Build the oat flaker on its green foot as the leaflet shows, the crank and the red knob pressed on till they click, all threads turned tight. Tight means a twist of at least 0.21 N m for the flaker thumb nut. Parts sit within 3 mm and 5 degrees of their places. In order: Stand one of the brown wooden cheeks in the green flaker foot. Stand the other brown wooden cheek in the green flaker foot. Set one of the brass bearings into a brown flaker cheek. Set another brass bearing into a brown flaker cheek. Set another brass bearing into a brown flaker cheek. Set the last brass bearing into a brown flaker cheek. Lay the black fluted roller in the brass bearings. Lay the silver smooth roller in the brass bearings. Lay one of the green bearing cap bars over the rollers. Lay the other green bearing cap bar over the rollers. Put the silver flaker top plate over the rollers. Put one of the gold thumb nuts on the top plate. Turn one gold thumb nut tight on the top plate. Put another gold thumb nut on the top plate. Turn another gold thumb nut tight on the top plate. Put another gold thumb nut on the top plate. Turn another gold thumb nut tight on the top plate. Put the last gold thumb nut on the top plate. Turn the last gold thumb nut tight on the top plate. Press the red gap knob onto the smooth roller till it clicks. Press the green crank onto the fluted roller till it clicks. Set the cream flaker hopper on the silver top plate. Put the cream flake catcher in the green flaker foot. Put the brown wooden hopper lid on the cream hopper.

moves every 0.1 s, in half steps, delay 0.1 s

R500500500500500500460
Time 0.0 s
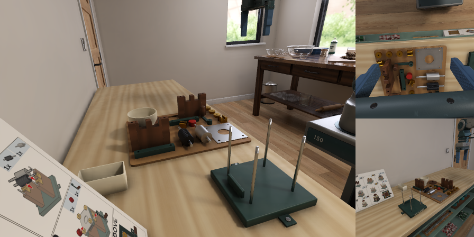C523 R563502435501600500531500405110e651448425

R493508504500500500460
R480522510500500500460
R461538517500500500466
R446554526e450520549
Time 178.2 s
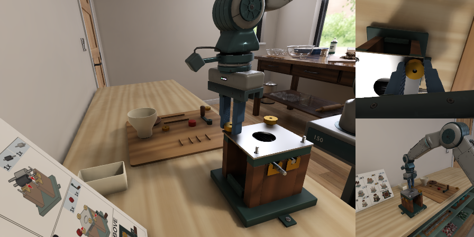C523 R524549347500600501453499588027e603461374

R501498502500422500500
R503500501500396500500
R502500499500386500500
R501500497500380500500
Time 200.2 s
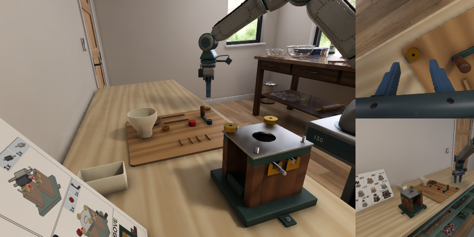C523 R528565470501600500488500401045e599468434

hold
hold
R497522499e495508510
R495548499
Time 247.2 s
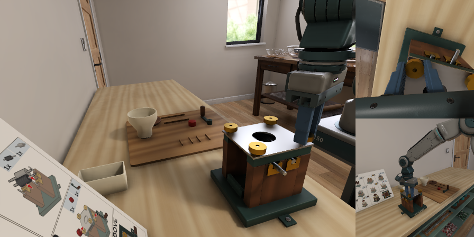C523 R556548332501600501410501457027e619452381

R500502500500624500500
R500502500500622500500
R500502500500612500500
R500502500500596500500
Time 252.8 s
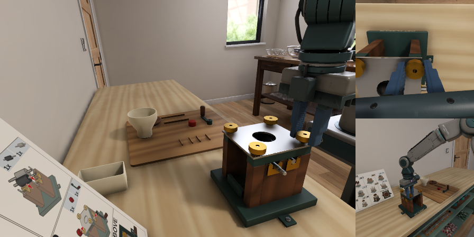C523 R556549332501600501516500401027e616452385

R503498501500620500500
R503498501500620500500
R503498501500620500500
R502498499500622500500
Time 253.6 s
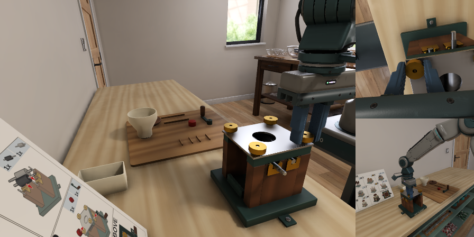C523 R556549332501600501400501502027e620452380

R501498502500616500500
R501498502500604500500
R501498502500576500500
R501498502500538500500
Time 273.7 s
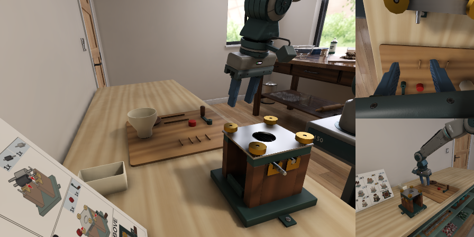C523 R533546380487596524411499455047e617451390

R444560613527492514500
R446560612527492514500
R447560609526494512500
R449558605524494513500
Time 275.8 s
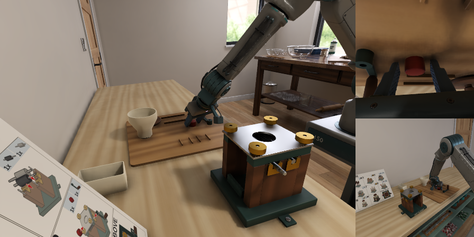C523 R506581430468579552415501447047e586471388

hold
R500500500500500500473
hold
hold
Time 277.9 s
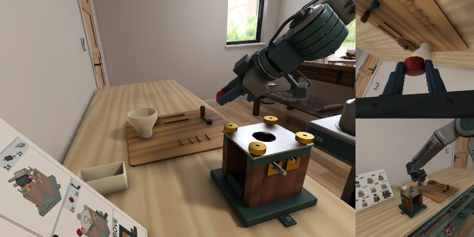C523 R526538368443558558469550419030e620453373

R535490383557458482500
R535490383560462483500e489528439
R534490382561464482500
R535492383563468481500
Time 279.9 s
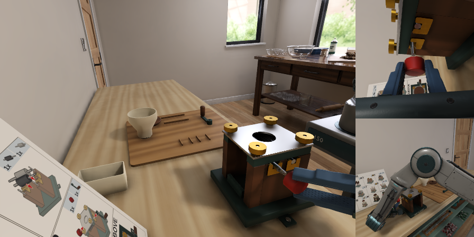C523 R542557315421514560524597508030e614481333

R493500516
R498500508
hold
hold
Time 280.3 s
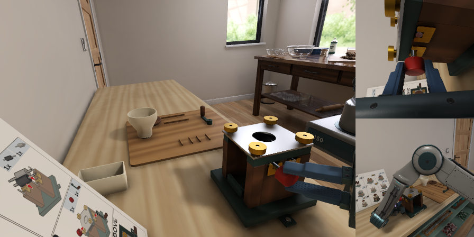C523 R541557318421515560524597508030e614480334

hold
R500500500
R499500505
R497500514
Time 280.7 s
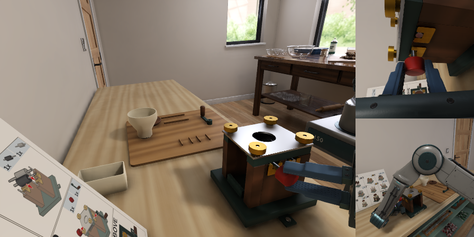C523 R541557318421515560524597508030e613480335

R495500522
R494500525
R494500520
hold
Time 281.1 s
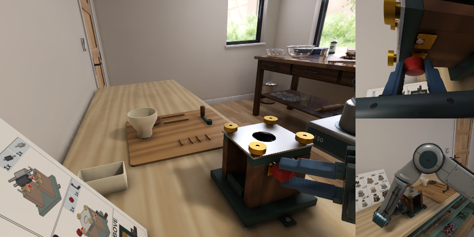C523 R541557320420515559524597508030e614479336

hold
R494500518
hold
R494500513
R497500507
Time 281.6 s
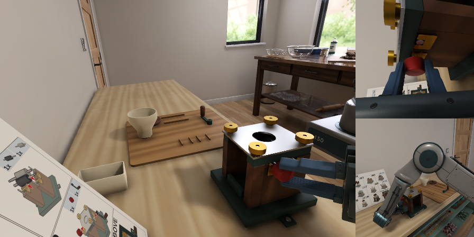C523 R541557320420515558524597508030e614479336

R499500498
R501500490e493508497
R503500486
hold
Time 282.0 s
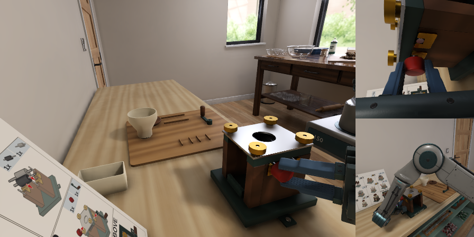C523 R541557320422515560524597508030e612480335

R505500492
R504500495
hold
hold
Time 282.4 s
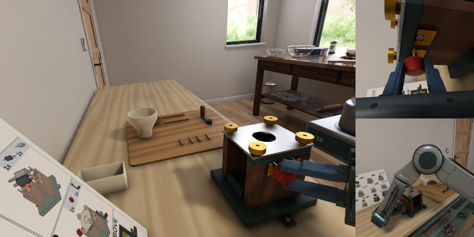C523 R541557319421515560524597508030e613480335

R501500502
R499500505
R500500507
hold
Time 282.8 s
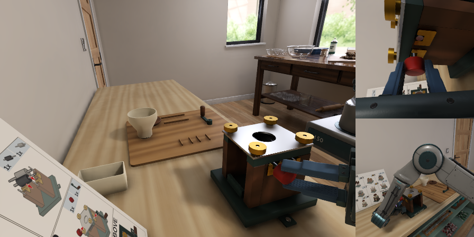C523 R541557319421515559524597508030e613480335

R499500505
hold
R497500507
R497500507
R497500507
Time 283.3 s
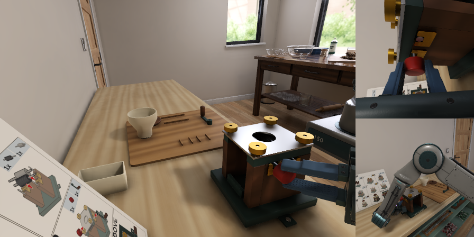C523 R541557320421515560524597508030e613480336

hold
hold
hold
hold
R500500500
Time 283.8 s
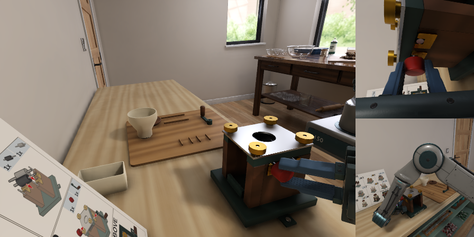C523 R541557320421515560524597508030e613480336

R501500497
R502500496
R501500495
hold
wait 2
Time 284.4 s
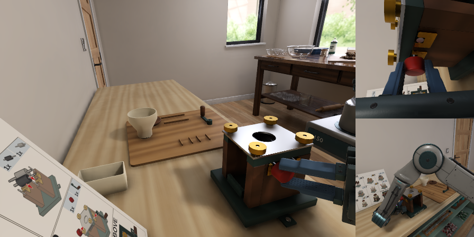C523 R541557320421515560524597508030e613480335

R502500499498498501515
hold
R502500499
R498500501
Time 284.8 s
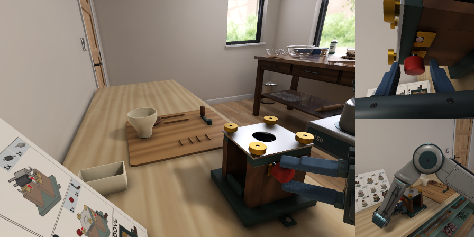C523 R541557319421515559524597508045e613480335

R502500499
R516496488
R533488478
R539458483501502497500
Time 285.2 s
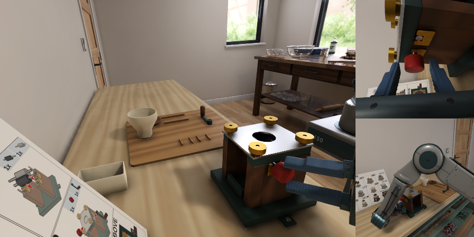C523 R544556317421515559524597508045e615479335

R532428502501502495500
R513402529502502492500
R497394553504502488500
R484402578506502480500
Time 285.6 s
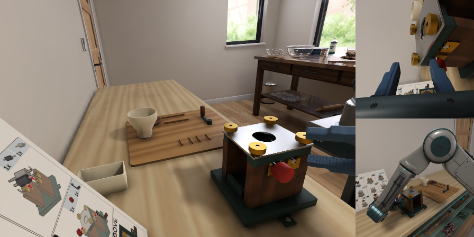C523 R548538321423519560530595509045e621467346

R479420597508502472500
R477454612511504463500
R476486622513504455500
R475516625512502451500
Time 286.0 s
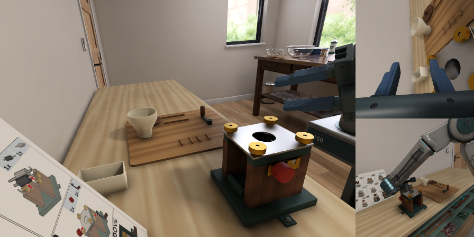C523 R543527344431534564554583515045e624455365

R476532627511500449500
R478538626510498447500
R477540624510498447500
R478540626509498445500
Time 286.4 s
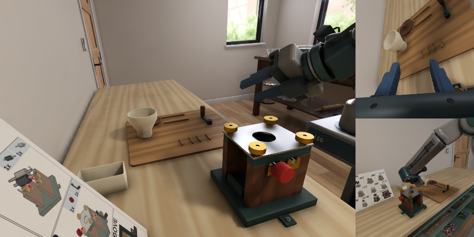C523 R538533367445550567578559520045e624452375

R478540623507496446500
R479546620507494449500
R480556615505494455500
R481570607504494460500
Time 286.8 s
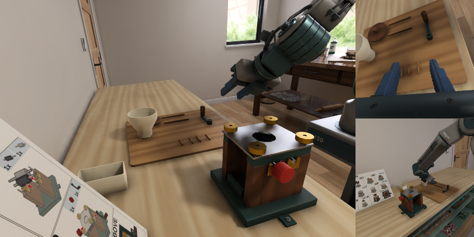C523 R533544396467565569594522525045e617452383

R480582599504496467500
R483590588502496476500
R487590571501496483500
R492572552500498488500
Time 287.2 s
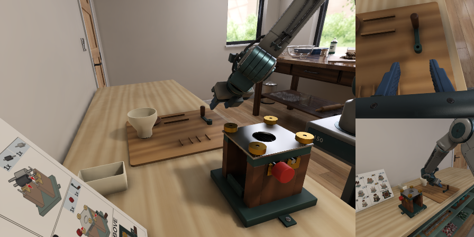C523 R529563415478569569596502528045e603459385

R494550532
R497524514499500498500
hold
hold
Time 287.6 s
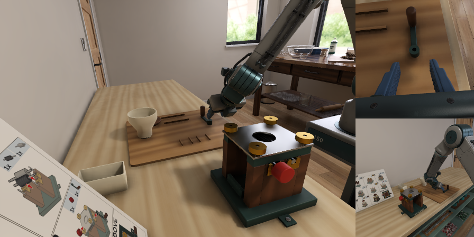C523 R528569419480569569596500528045e598462385

R496510512500500500492
R491522524
R488532535e474516511
R489534537e472518512
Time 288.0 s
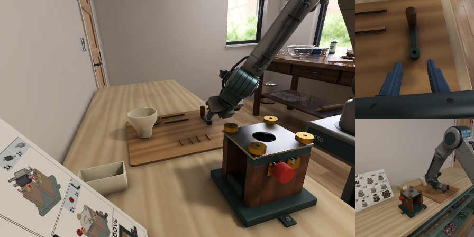C523 R527573423480569569596500528037e595464386

R491534536e473520509
R490530530e475518506
R493524523e480516505
R494518518501498502500
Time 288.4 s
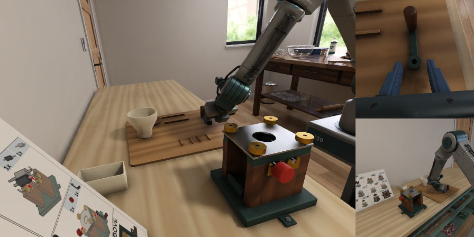C523 R525580430480569569596500528037e590468388

R497510511
R499502503500500500500
hold
hold
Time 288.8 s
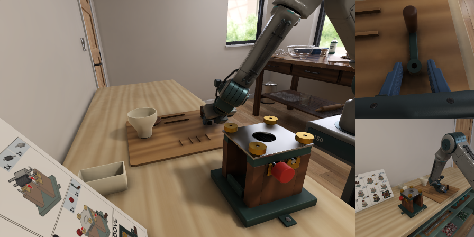C523 R524581431479569569596500529037e589469388

R500500500500500500474
hold
hold
hold
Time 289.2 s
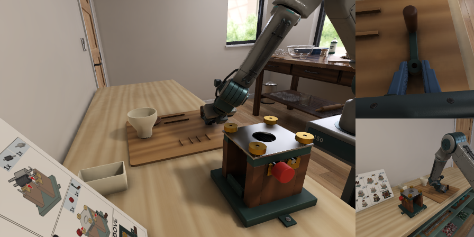C523 R524581431479569569596500529021e589469388

R500496500
R501478497
R501458490496500500500
R506442468486500497500
R511434444474500492500
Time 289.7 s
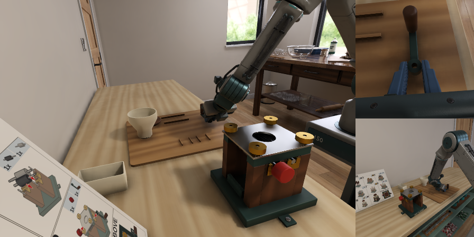C523 R525575430480571568596500529021e594464390

R515436416456500485500
R521444399439500481500
R520462397429500480500
R518480403427500479500
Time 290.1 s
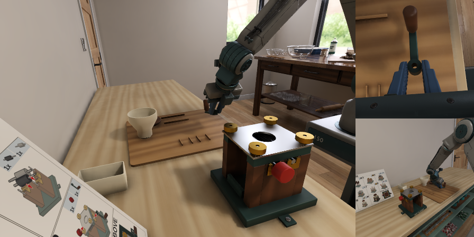C523 R528563412489591539596500529021e606456399

R515492409426500477500
R516494411426500477500
R517494412424500478500
R516490414424500478500
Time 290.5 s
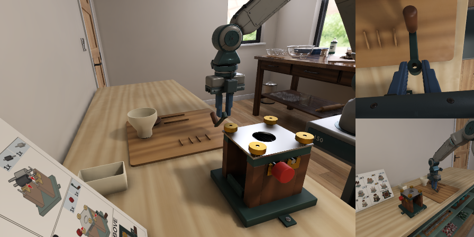C523 R532561392505599488596499529021e605457410

R514488419426500477500
R513488425432500480500
R510490443447500485500
R508492463463500489500
